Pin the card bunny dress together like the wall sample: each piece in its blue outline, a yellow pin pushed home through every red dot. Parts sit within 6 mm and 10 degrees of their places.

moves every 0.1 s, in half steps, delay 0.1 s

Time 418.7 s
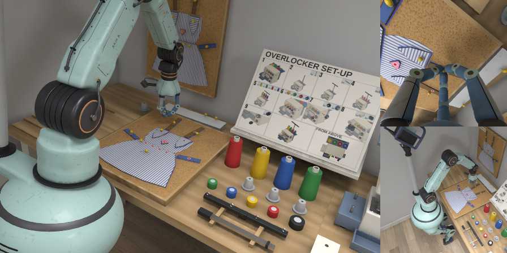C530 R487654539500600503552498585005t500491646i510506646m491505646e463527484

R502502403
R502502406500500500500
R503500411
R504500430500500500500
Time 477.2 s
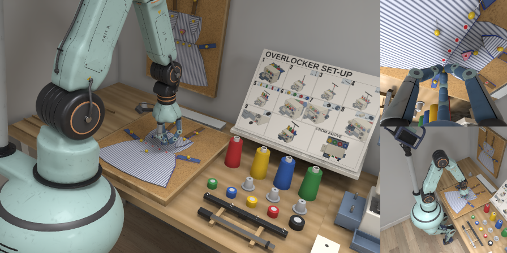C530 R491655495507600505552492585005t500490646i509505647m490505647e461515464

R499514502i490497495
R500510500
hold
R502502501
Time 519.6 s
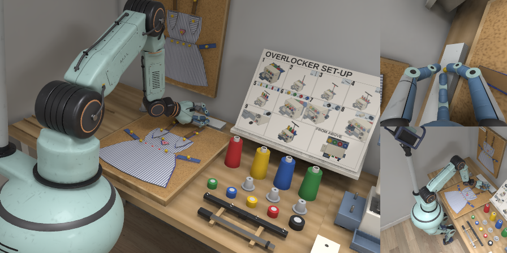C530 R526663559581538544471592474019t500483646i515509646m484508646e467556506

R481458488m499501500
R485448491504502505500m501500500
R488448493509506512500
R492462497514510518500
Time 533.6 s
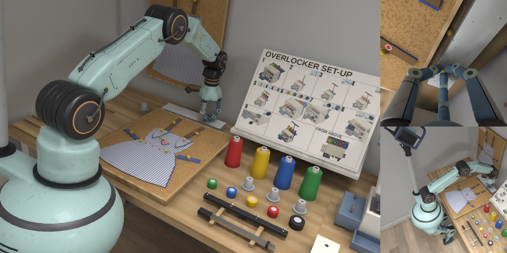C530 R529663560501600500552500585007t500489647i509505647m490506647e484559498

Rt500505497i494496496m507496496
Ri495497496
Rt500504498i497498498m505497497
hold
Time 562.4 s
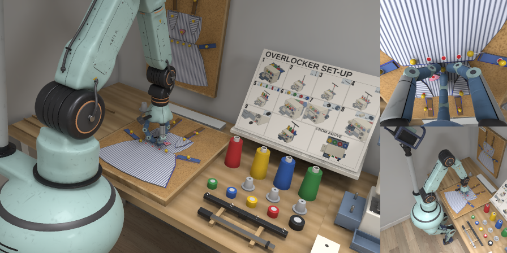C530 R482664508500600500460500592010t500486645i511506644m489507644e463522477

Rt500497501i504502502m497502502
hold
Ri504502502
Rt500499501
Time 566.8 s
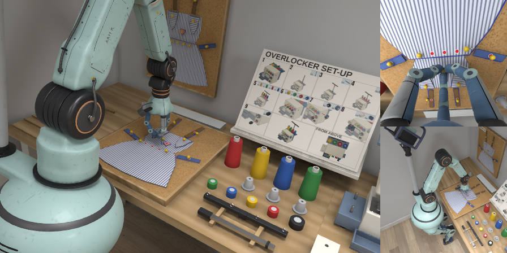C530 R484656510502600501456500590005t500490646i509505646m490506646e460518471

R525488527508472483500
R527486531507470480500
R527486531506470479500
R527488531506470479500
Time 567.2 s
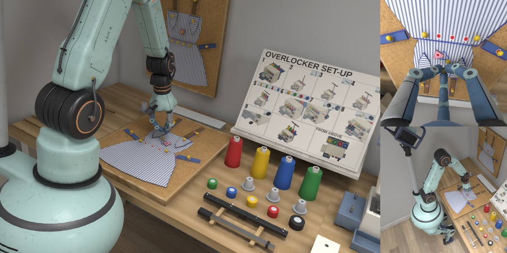C530 R489653516515599508438503579005t500490646i509505646m490506646e458517471

R528488529504470478500
R527488531504470478500
R527490531503472477500
R527492531501472476500
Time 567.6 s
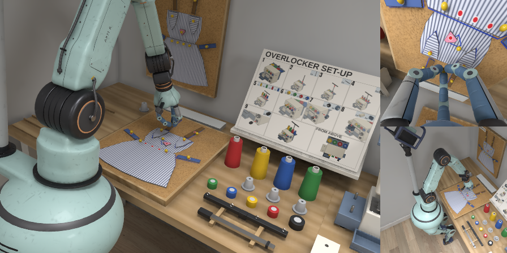C530 R495650523527595516423511563005t500490646i509505646m490506646e458517472

R528494532501472476500
R527496531501472476500
R527496531500472474500
R527498531498474473500
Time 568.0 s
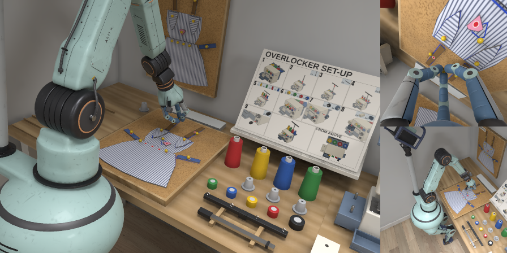C530 R501649530540589523415526546005t500490646i509505646m490506646e458519475

R527500531499474472500
R527502531499474472500
R527502531496476472500
R527504531495478471500
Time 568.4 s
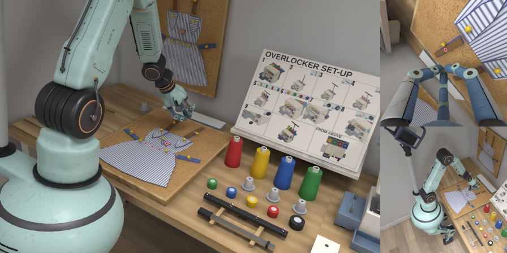C530 R508650536552580531415544529005t500490646i509505646m490506646e459523480

R525508530495478471500
R525512530495478471500
R525512530496478469500
R525512530494480468500
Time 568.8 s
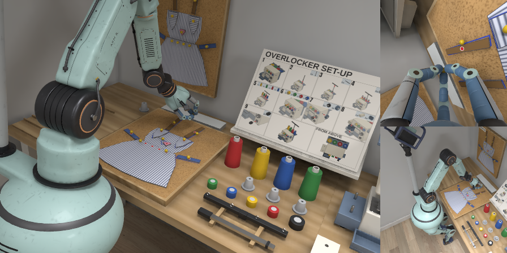C530 R514651543563569537423563513005t500490646i509505646m490506646e462530487

R524514528493482470500
R524516528492482468500
R525518530493484467500
R525518530493486467500
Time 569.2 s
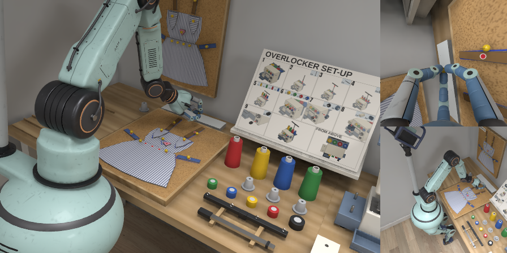C530 R519654550572555543439579500005t500490646i509505646m490506646e464539496

R524520528490486467500
R524518528490488467500
R525518527492490468500
R521516521491490473500
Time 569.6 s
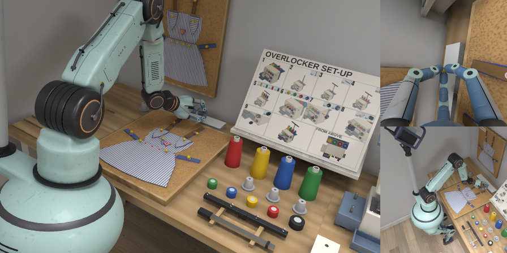C530 R525658556579539547461591489005t500490646i509505646m490506646e467551503

R515510517493494480500
R508504509
R503502502500498497500
hold
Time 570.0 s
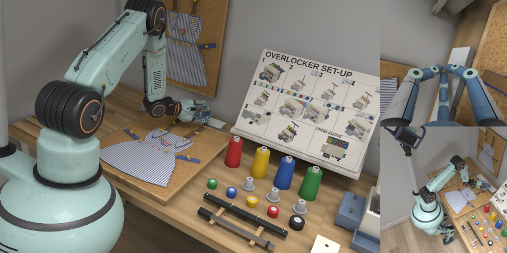C530 R528659560582531549473595484005t500490646i509505646m490506646e469556505

hold
hold
R497508500
R494516501501502498500
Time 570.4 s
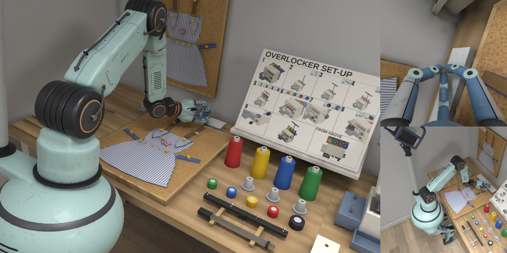C530 R528659559581531549473595484005t500490646i509505646m490506646e469557506

R497514500
hold
hold
hold
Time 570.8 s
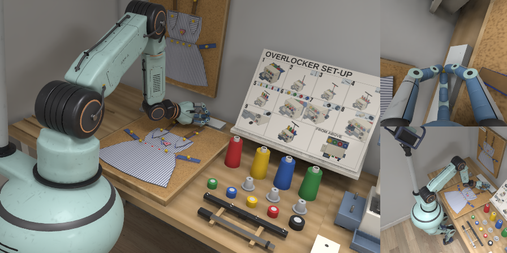C530 R527662559582531548474595484005t500490646i509505646m490506646e468559507

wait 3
R500502500
hold
R500502500
R500502500
Ri491496495
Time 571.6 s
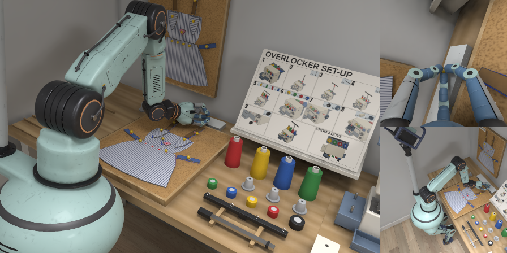C530 R527662559582531548474595484005t500490646i509505646m490506646e469559507

R500502500
hold
hold
R500502500
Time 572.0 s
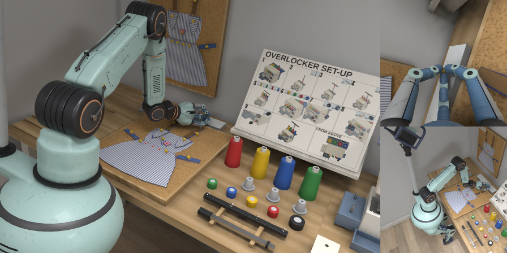C530 R527663559582531548474595484005t500490646i509505646m490506646e469559507

hold
hold
R499502502
hold
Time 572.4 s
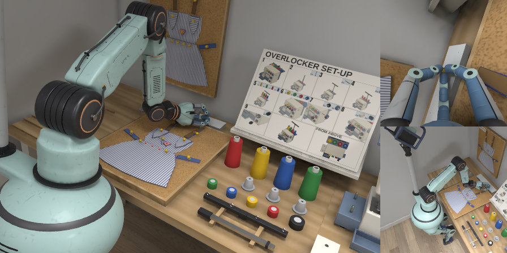C530 R527663559582531548474595484005t500490646i509505646m490506646e469560507

R500502500
hold
hold
R500498500
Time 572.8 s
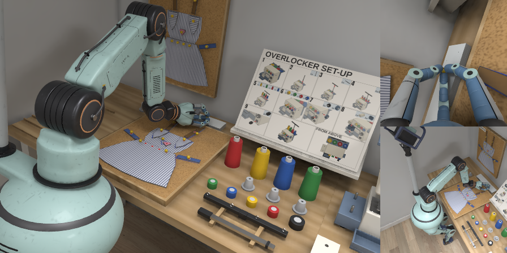C530 R527663559582531548474595484005t500490646i509505646m490506646e469560507

hold
R500498500
R498496499
R497496500
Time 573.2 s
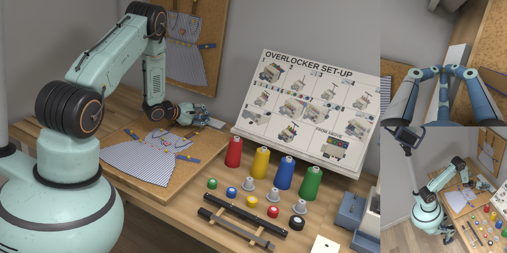C530 R527662559582531548474595484005t500490646i509505646m490506646e468559507

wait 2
R500502500
hold
R500502500
R502502501
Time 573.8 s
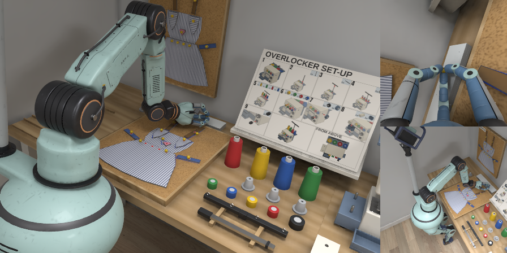C530 R527662559582531548474595484005t500490646i509505646m490506646e468559507

hold
hold
R502498501
R503498502
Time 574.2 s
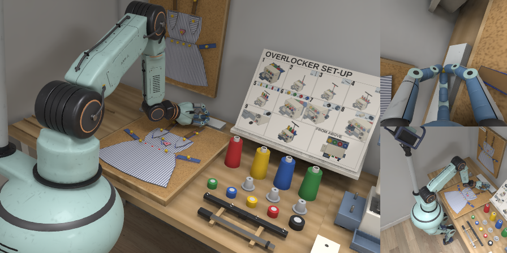C530 R527662559582531548474595484005t500489646i509505646m490505646e468559507

R503498502
R501496498
hold
R501500498
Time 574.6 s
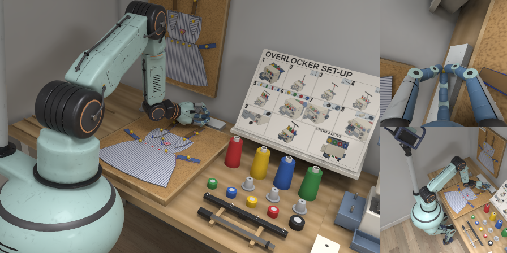C530 R528662559582531548474595484005t500489646i509505646m490505646e469559507

hold
R500502500
R499502502
hold
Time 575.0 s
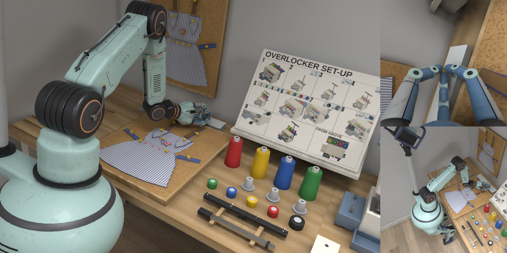C530 R528662559582531548474595484005t500489646i509505646m490505646e469559507

R500502500
hold
R500502500
R500502500
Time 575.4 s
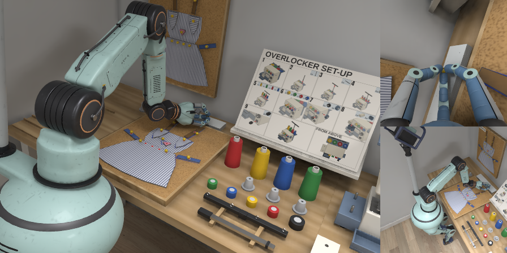C530 R528662560582530548474595484005t500489646i509505646m490505646e469559507

hold
R500502500
hold
R500498497
hold
R500498497
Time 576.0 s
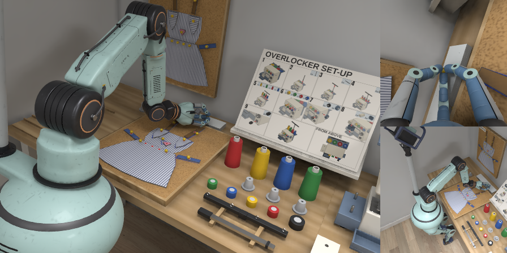C530 R528662559582531548474595484005t500489646i509505646m490505646e469559507

R497496498
hold
hold
R500502500
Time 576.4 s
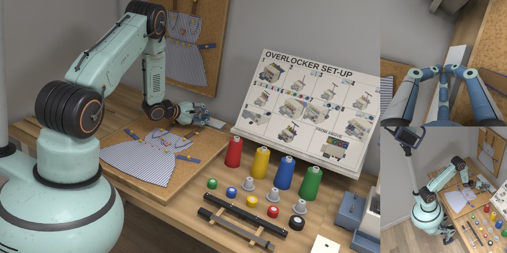C530 R527662559582531548474595484005t500489646i509505646m490505646e468559507

R500504500
hold
hold
R500502500
hold
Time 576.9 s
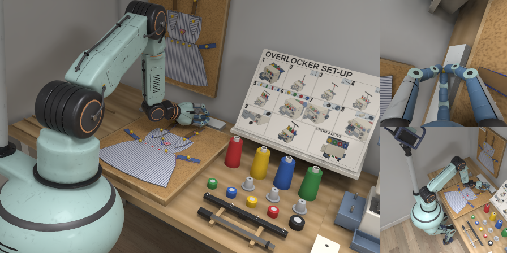C530 R527662559582531548474595484005t500489646i509505646m490505646e469559507

hold
R502502501
hold
R499498502
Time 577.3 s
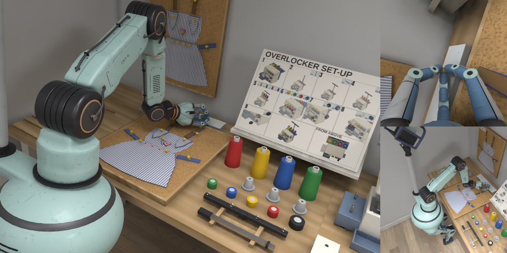C530 R527663559582530548474595484005t500489646i509505646m490505646e469559507

R496498502t500507496m508497496
R497498500
R499496502
hold
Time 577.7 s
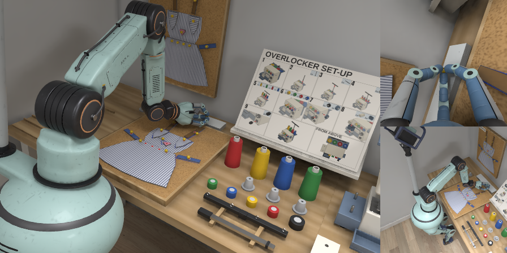C530 R527662559582531548474595484005t500490646i509506646m490506646e468559507

R500500503
hold
R500502500
hold
